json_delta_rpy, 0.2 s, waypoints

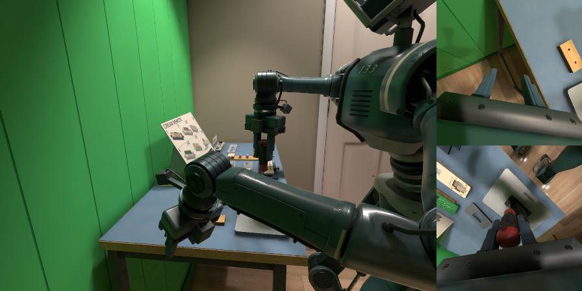R 368 29 175, 3 -2 -100, -82 56 -4, 32. L 527 317 63, 40 -27 -87, -56 -83 0, 48. Base. Camera 349 712 381, 22 -94 -25, -98 -21 -4

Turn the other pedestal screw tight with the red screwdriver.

{"right": {"position": {"x": 0.1, "y": -0.1, "z": -4.0}, "rotation": {"roll": 0.0, "pitch": 0.0, "yaw": -28.4}, "grip": 0.24}, "left": {"position": {"x": -1.0, "y": -0.2, "z": -1.4}, "rotation": {"roll": -0.1, "pitch": 0.1, "yaw": 0.2}}, "base": {"forward": 0.4, "left": 0.3, "turn_left": 0.0}}
